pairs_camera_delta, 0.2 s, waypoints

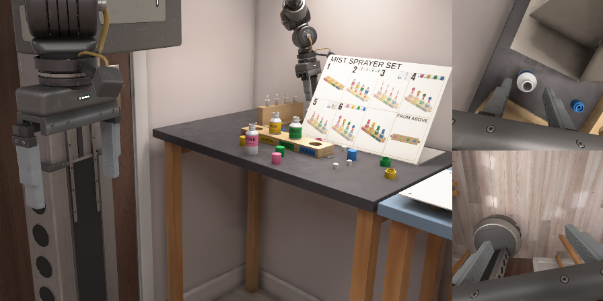R -183 37 610, -1 96 29, -52 24 -82, 110. L 307 -195 1780, 16 97 18, -55 24 -80, 48. Base. Camera 447, 1 -96 -29

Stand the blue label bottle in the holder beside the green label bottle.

R: position x=+0 y=+0 z=+0 | L: position x=+0 y=+48 z=+14 rotation rx=-0.1 ry=+0.5 rz=+0.2 grip=-40 | base forward=+0 left=+0 turn_left=+0.0
